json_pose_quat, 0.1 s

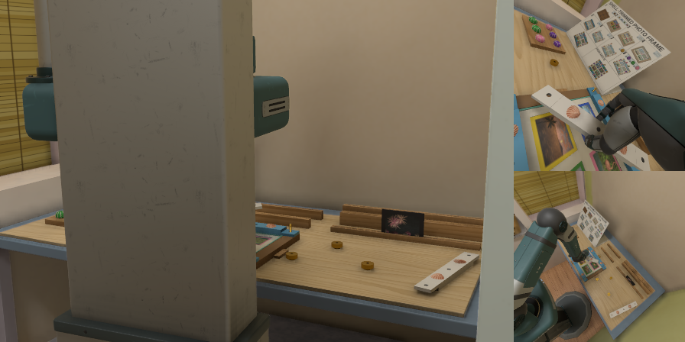R 492 229 893, 0 2 -100, 91 41 1, 17, tips 15 25 124, 15 68 125, 6 44 63. Base. Camera -751 -404 1259, 91 37 -19, 37 -93 -1
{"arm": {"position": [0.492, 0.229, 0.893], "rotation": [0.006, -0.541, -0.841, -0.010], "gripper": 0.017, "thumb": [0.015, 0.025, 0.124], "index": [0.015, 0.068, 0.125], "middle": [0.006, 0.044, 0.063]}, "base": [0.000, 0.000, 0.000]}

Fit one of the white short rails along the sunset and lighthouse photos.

{"arm": {"position": [0.460, 0.257, 0.892], "rotation": [0.003, -0.500, -0.866, -0.005], "gripper": 0.002, "thumb": [0.017, 0.038, 0.121], "index": [0.017, 0.055, 0.122]}}
